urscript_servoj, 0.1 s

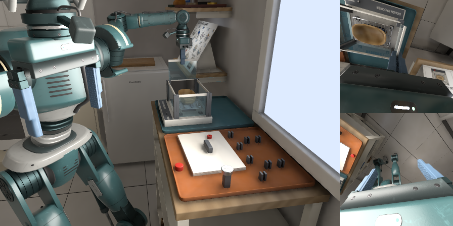R joints 140 52 -110 114 -55 97 -121, 356 -217 342, 0 0 -100, 0 -100 0, 110. L joints 70 131 -69 96 103 -93 7, 121 650 236, 0 0 -100, -62 79 0, 3. Torso joints 396. Base. Camera 683 -456 501, -46 79 -40, 87 49 -2
servoj([2.4401, 0.9095, -1.9262, 1.9940, -0.9621, 1.6887, -2.1162]) # right
rq_move(0) # right
servoj([1.2188, 2.2793, -1.2114, 1.6807, 1.8054, -1.6297, 0.1142]) # left
rq_move(248) # left
set_torso([0.396])
set_base([0.000, 0.000, 0.0000])

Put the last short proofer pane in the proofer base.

servoj([1.2241, 2.2794, -1.2312, 1.6860, 1.8005, -1.6135, 0.1151]) # left
rq_move(255) # left
